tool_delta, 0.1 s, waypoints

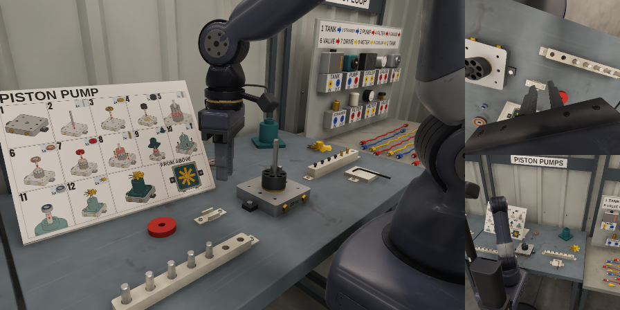R -12 219 515, 0 100 0, -28 0 -96, 24. Base. Camera 352, 0 34 94, 100 -1 0

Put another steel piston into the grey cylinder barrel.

R502554499499499481500 B500500500
